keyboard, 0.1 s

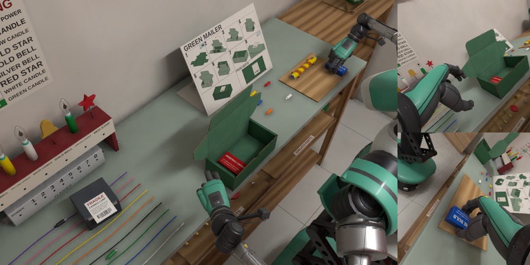R 608 1117 1315, -10 99 10, -73 0 -69, 39, tips 15 20 125, 24 73 126, 6 74 125, -10 41 66, -21 39 59. L 52 972 599, 2 82 57, 36 53 -77, 62, tips 15 -8 124, 24 -85 126, 6 -85 125, -10 -40 66, -21 -39 60. Base. Camera 1142, 0 76 64, 100 0 0

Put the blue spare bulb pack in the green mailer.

R> x18 thumb 0 4 -1 index 0 -3 -2 middle 0 -2 -1 ring 0 0 -1 little 1 -1 -1
